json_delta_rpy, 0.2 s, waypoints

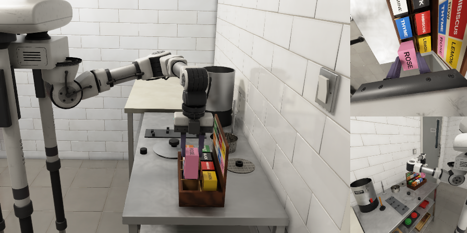R 670 -215 164, -1 0 -100, 100 0 -1, 39. Base. Camera 590 -1136 607, 3 94 -34, 100 -2 2

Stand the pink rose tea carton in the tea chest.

{"arm": {"position": {"x": 1.0, "y": -0.9, "z": -21.0}, "rotation": {"roll": 0.0, "pitch": -0.5, "yaw": -0.5}, "grip": 0.34}}
